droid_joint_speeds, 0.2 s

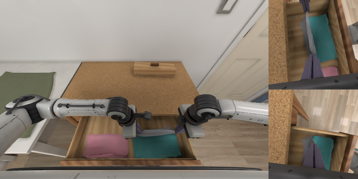R joints 67 62 -95 133 -115 79 -17, 301 -230 774, 0 0 -100, -100 0 0, 2. L joints 59 25 -87 119 59 -76 3, 300 -27 776, 0 -31 -95, -100 -1 0, 3. Torso joints 335. Base. Head 0 50. Camera 147 0 1300, 64 0 -77, 0 -100 0

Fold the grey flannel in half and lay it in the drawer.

[-0.12, 0.07, -0.07, 0.13, -0.18, -0.05, 0.10, 1.00, -0.10, 0.00, -0.09, 0.10, -0.18, 0.01, 0.12, 1.00, 0.000, 0.000, 0.000, 0.00, 0.00, 0.00]
